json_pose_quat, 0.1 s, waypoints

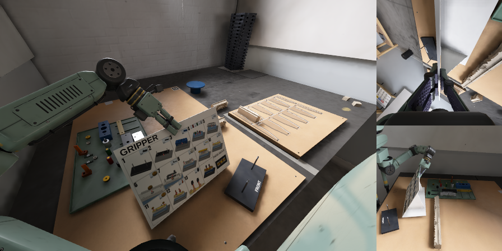R 564 -186 282, -37 -56 -74, 86 10 -50, 2. Base. Camera 230 -44 576, 67 -41 -62, -52 -86 0
{"arm": {"position": [0.564, -0.186, 0.282], "rotation": [0.026, 0.567, 0.740, -0.360], "gripper": 0.002}, "base": [0.000, 0.000, 0.000]}

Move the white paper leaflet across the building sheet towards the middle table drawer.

{"arm": {"position": [0.569, -0.236, 0.282], "rotation": [0.027, 0.570, 0.738, -0.360], "gripper": 0.000}}
